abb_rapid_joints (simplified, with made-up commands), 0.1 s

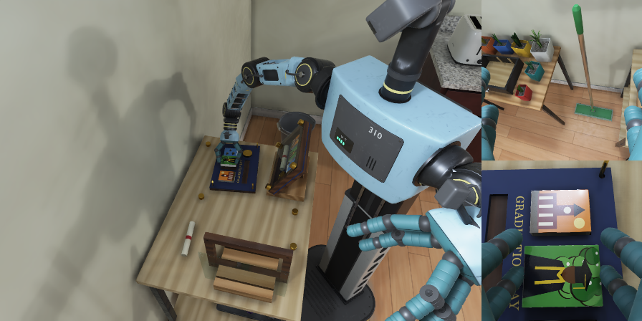R joints 23 72 -110 46 -154 -60 -66, 223 -534 64, 38 52 -77, 80 -60 -1, 63, tips 19 -39 131, 19 39 131, -19 41 131, -19 -41 131. L joints 18 92 35 126 -76 80 -82, 414 288 707, 77 -26 -58, -47 -85 -24, 112, tips 19 66 131, 19 -66 131, -19 -66 131, -19 66 131. Torso joints 890. Base. Camera 635 346 1089, -33 -60 -73, -87 49 -2
T_ROB_R: MoveAbsJ [23.0,71.6,-110.4,46.3,-153.5,-60.2,-66.0], v10, fine, tool0;
T_ROB_R: g_MoveTo 62.6;
T_ROB_R: Set_thumb [18.6,-39.3,130.9];
T_ROB_R: Set_index [18.6,39.4,131.2];
T_ROB_R: Set_middle [-18.6,40.8,131.3];
T_ROB_R: Set_ring [-18.6,-40.5,131.1];
T_ROB_L: MoveAbsJ [17.6,92.5,35.4,126.2,-76.2,79.8,-81.7], v10, fine, tool0;
T_ROB_L: g_MoveTo 111.7;
T_ROB_L: Set_thumb [18.6,66.1,131.0];
T_ROB_L: Set_index [18.6,-66.2,131.0];
T_ROB_L: Set_middle [-18.6,-66.2,131.0];
T_ROB_L: Set_ring [-18.6,66.2,131.0];
Set_torso [889.9];
Set_base [0.0,0.0,0.0];

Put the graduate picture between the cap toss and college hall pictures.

T_ROB_R: MoveAbsJ [25.9,71.3,-112.2,46.9,-157.9,-56.9,-61.1], v150, fine, tool0;
T_ROB_R: g_MoveTo 62.7;
T_ROB_R: Set_thumb [18.6,-39.4,130.9];
T_ROB_R: Set_index [18.6,39.2,131.4];
T_ROB_R: Set_middle [-18.6,25.8,129.3];
T_ROB_R: Set_ring [-18.6,-26.6,130.1];
